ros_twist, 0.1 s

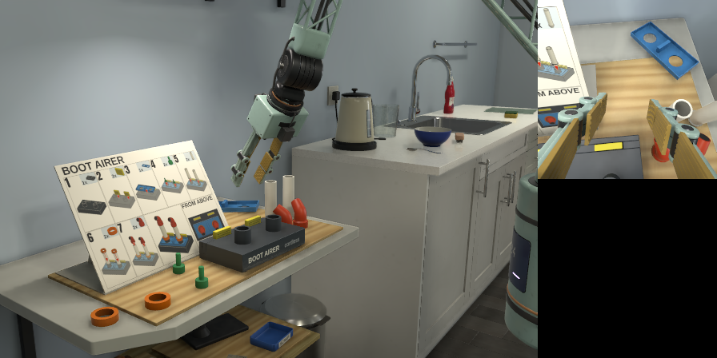R 783 -195 178, 43 -33 -84, -66 -75 -5, 65. Base. Camera 486 1211 518, 17 -96 -24, -99 -17 0

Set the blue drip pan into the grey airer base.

twist: {linear: {x: 0.125, y: -0.176, z: 0.030}, angular: {x: 0.11, y: -0.09, z: -0.59}}
gripper: {position: 0.044}
cmd_vel: {linear: {x: 0.000, y: 0.000}, angular: {z: 0.00}}
